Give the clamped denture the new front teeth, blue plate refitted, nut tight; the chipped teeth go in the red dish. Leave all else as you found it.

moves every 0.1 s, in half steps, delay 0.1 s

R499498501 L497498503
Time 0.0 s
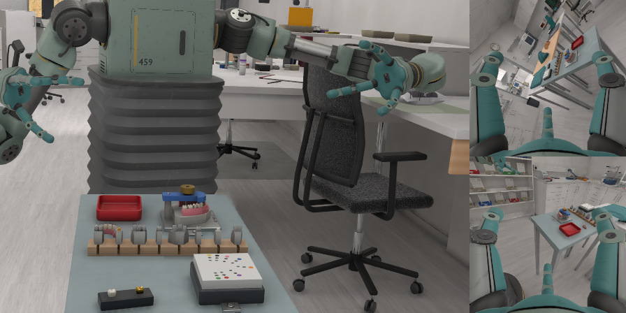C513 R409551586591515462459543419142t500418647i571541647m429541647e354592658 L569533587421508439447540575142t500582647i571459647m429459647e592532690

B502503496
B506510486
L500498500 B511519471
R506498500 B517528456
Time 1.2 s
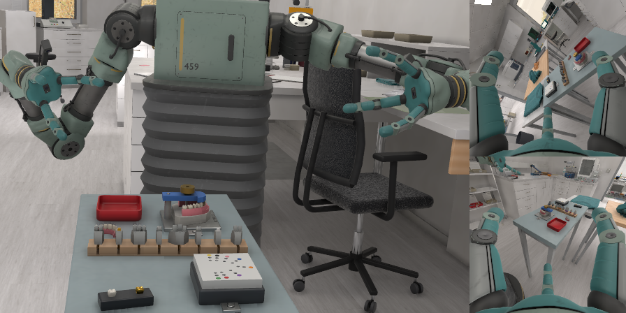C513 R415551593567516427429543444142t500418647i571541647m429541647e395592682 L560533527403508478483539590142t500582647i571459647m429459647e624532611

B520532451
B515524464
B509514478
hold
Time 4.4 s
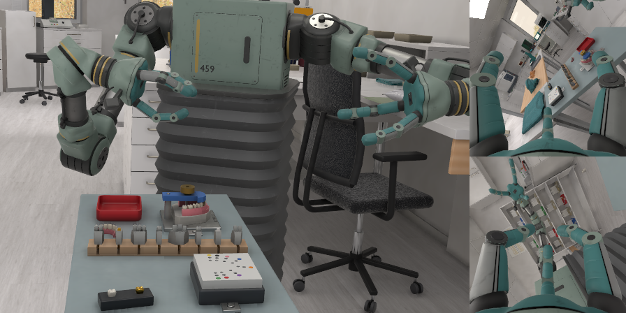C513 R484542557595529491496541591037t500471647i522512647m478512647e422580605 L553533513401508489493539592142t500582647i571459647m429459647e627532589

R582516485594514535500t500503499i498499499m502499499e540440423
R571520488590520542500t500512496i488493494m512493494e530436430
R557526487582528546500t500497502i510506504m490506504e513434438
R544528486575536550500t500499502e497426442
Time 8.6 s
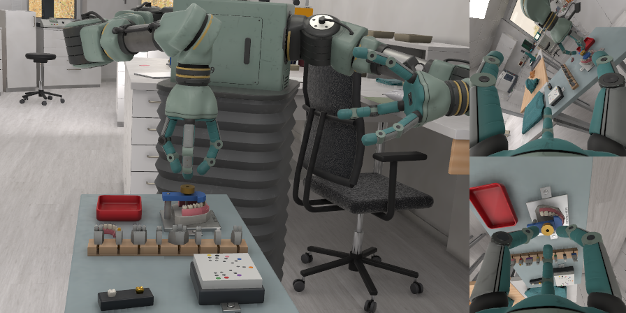C513 R484569526500600500586500449033t500475647i521512646m479512646e430519572 L553533513401508489493539592142t500582647i571459647m429459647e627532589

R499530501
R500528503t500503500i498499500m502499500
R500520503t500505500i497498500m503498500
R499512501t500505500
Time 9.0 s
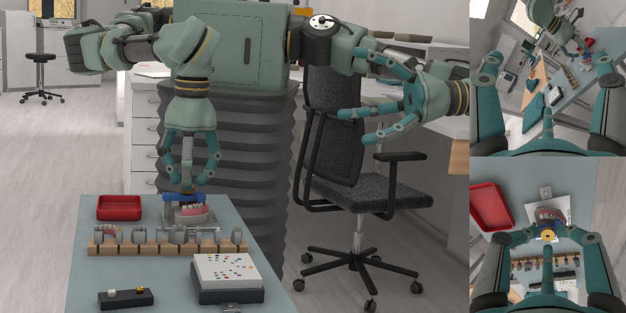C513 R484575525500600500586500449030t500478647i520512646m480512646e431523572 L553533513401508489493539592142t500582647i571459647m429459647e627532589

R497506503t500505500i496498500m504498500
Rt500501500i496498500m504498500
Rt500499500
R500498503500496500500i496498500m499500500
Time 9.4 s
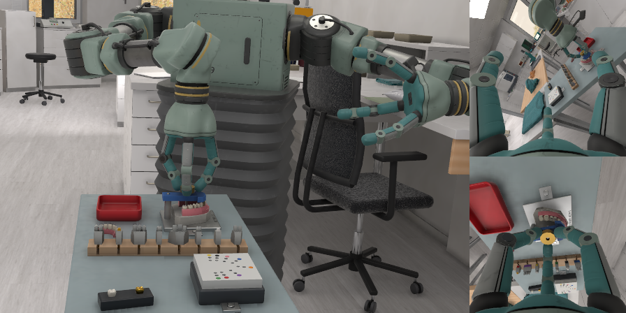C513 R484576525500600500586500449023t500481647i517510646m483510647e431523572 L553533513401508489493540592142t500582647i571459647m429459647e627532589

R500498503500460500500t500505498i496498498m504497498
R498498504500416500500t500512495i488493493m513493493
R497496503500382500500t500515494i485491491m517491491
R497496503500370500500
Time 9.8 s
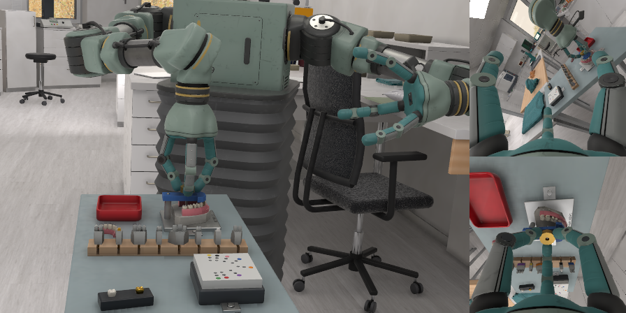C513 R484576525500600500599500486020t500482646i514510646m483508646e430521572 L553533513401508489493539592142t500582647i571459647m429459647e627532589

R498494504500366500500t500512495i487489492m517493492
R498494504500366500500m517494492
R498496504500366500500
R498496504500366500500t500514493i485488490m519493490
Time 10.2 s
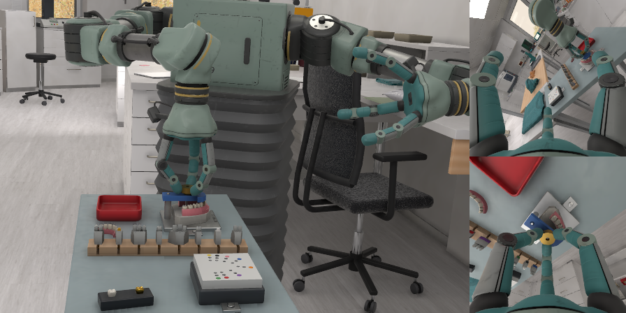C513 R484576525500600500584500554019t500482646i514510646m483508646e430516572 L553533513401508489493539592142t500582647i571459647m429459647e627532589

R498496504500366500500t500516492i483487488m521492488e506482500
R498496504500366500500t500517491i480486487m523491487
R498496504500366500500
R498496504500366500500
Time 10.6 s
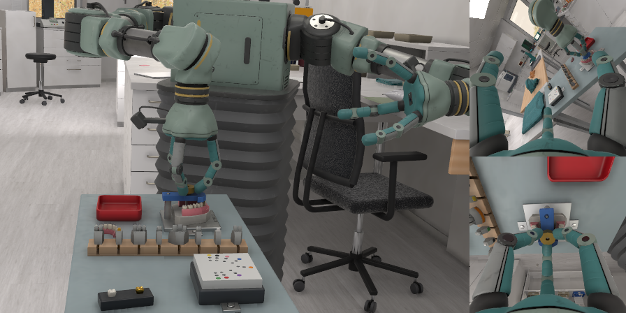C513 R484576525500600500508500600019t500483646i515509646m484508646e430512572 L553533513401508489493540592142t500582647i571459647m429459647e627531589

R498494504500366500500
R498496504500366500500
R498496504500368500500
R498496504500368500500
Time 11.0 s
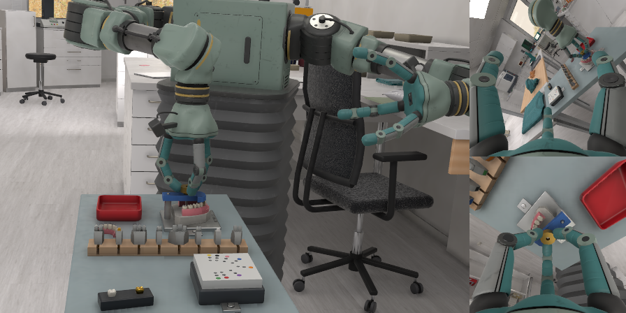C513 R484576525500600500441500581019t500483646i515509646m485508645e431508572 L553533513401508489493539592142t500582647i571459647m429459647e627532589

R497496503500366500500m522492487e510492499
R497494503500366500500
R497496503500366500500
R497494503500366500500
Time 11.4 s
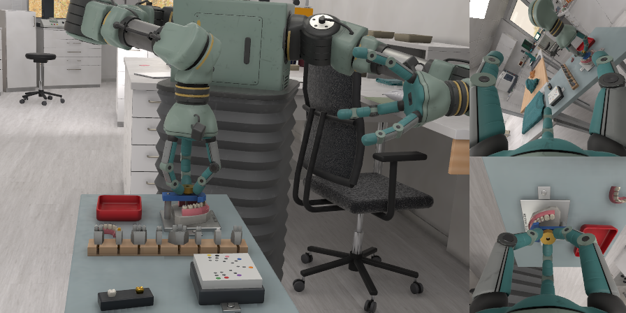C513 R484576525500600500401500513019t500483646i515509646m485508645e431506572 L553533513401508489493539592142t500582647i571459647m429459647e627532589

R497496503500366500500
R497496503500366500500
R498496504500366500500
R498494504500366500500t500514494i483489490m518493491
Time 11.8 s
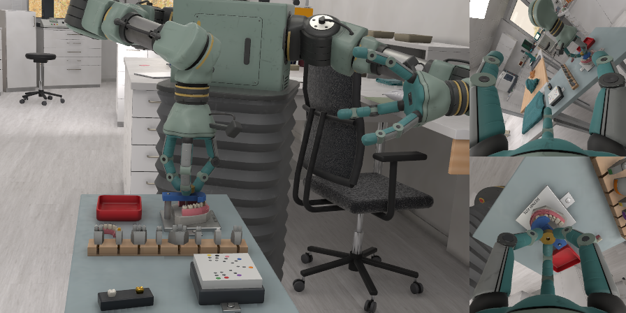C513 R484576525500600500429500430019t500483646i515509646m485509645e432503572 L553533513401508489493540592142t500582647i571459647m429459647e627532589

R500496503500366500500t500505498i493496497m507498497
R500496503500372500500t500499500i501500500m499500500
R498496504500408500500t500498500i502501500m498501500
R498496504500450500500t500497500i503501500m498501500
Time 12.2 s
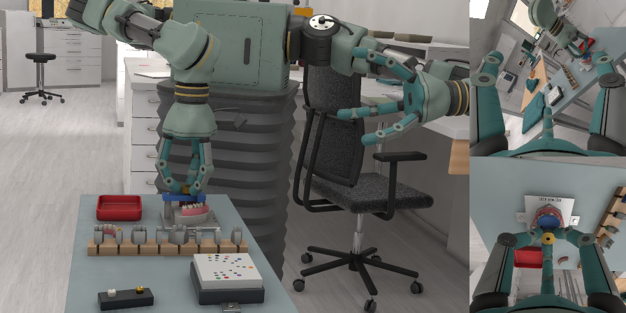C513 R484576525500600500490500400022t500481646i516510646m483509646e432501572 L553533513401508489493539592142t500582647i571459647m429459647e627532589

Rt500496499i503501499m498502499
Rt500497500i503501500
Ri502501500
R497498503500506500500t500499500m499501500
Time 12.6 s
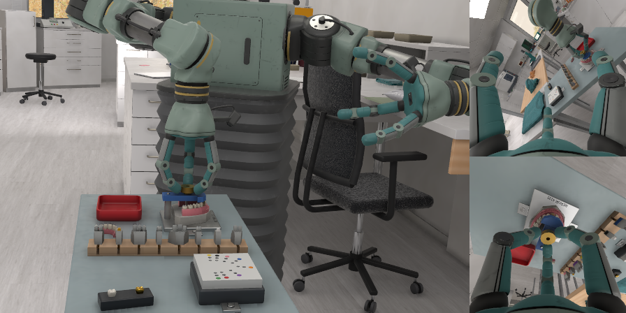C513 R484575525500600500504500400028t500478646i519511646m481511645e433500572 L554533513401508489493539592142t500582647i571459647m429459647e627532589

R498498504500542500500t500499500i501501500m499501501
R498498504500584500500t500498500m499501501
R500498503500616500500m499501501e504520496
R499498501500628500500i501500500
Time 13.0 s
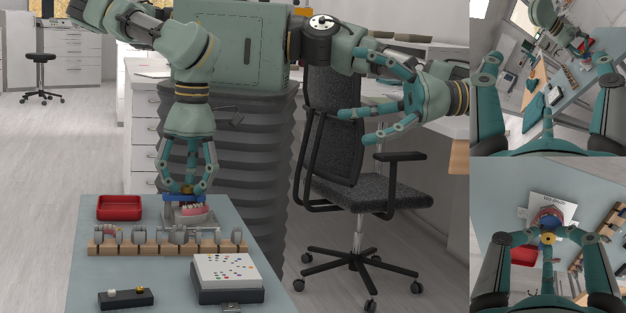C513 R484575525500600500473500404031t500476646i520512646m480512646e432501572 L553533513401508489493539592142t500582647i571459647m429459647e627532589

R497498503499632499500m499500500
R497498503499632499500 L497498503
R498498504499632499500
R498498504500632500500
